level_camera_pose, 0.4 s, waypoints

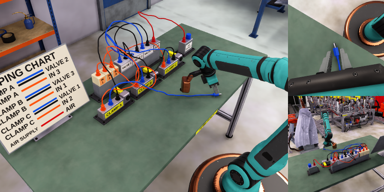R 372 861 996, 44 90 2, 4 0 -100, 24. Base. Camera 908, 0 67 74, 100 0 0
R593715499544590502504500400024 B500500500

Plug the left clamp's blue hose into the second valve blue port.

R593723499544590503507500400024
